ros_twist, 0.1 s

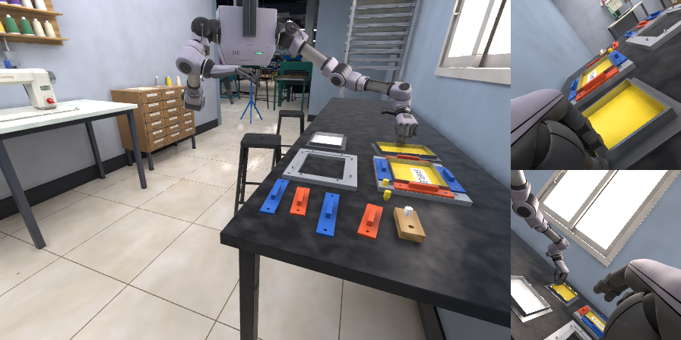R 487 -92 1034, 11 55 -83, 17 81 56, 96, tips 15 -12 123, 26 105 124, 5 106 125, -16 106 122, -40 102 103. L 550 595 820, 26 -13 -96, -85 43 -29, 0, tips 15 -41 124, 21 -54 126, 5 -54 126, -11 -40 65, -27 -37 58. Base. Camera 1422 -257 1132, -89 20 -40, 21 98 2

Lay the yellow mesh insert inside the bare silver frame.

right_twist: {linear: {x: 0.000, y: 0.000, z: 0.000}, angular: {x: 0.00, y: 0.00, z: 0.00}}
right_gripper: {position: 0.096}
right_thumb: {thumb_x: 0.000, thumb_y: 0.000, thumb_z: 0.000}
right_index: {index_x: 0.000, index_y: 0.000, index_z: 0.000}
right_middle: {middle_x: 0.000, middle_y: 0.000, middle_z: 0.000}
right_ring: {ring_x: 0.000, ring_y: 0.000, ring_z: 0.000}
right_little: {little_x: 0.000, little_y: 0.000, little_z: 0.000}
left_twist: {linear: {x: 0.003, y: 0.005, z: 0.007}, angular: {x: -0.04, y: -0.06, z: 0.08}}
left_gripper: {position: 0.000}
left_thumb: {thumb_x: -0.003, thumb_y: 0.009, thumb_z: 0.011}
left_index: {index_x: 0.000, index_y: 0.000, index_z: 0.000}
left_middle: {middle_x: 0.000, middle_y: 0.000, middle_z: 0.000}
left_ring: {ring_x: 0.000, ring_y: 0.000, ring_z: -0.016}
left_little: {little_x: 0.000, little_y: -0.001, little_z: -0.016}
cmd_vel: {linear: {x: 0.000, y: 0.000}, angular: {z: 0.00}}
